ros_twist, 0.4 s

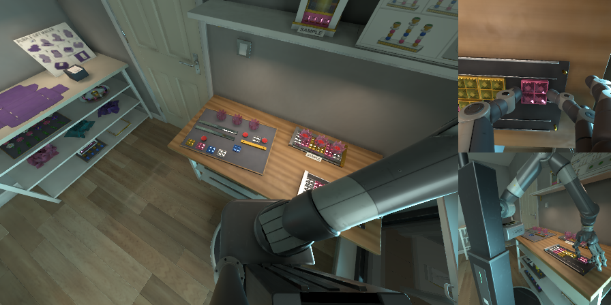R 212 -491 39, 0 0 -100, -48 -88 0, 42, tips 0 -34 176, 30 95 176, 0 31 178, -30 95 176. Camera 9 156 825, 53 0 -85, 1 -100 0

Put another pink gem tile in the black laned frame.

twist: {linear: {x: 0.000, y: 0.000, z: -0.019}, angular: {x: 0.00, y: 0.00, z: 0.00}}
gripper: {position: 0.027}
thumb: {thumb_x: 0.000, thumb_y: 0.000, thumb_z: 0.000}
index: {index_x: 0.000, index_y: 0.000, index_z: 0.000}
middle: {middle_x: 0.000, middle_y: 0.000, middle_z: 0.000}
ring: {ring_x: 0.000, ring_y: 0.000, ring_z: 0.000}
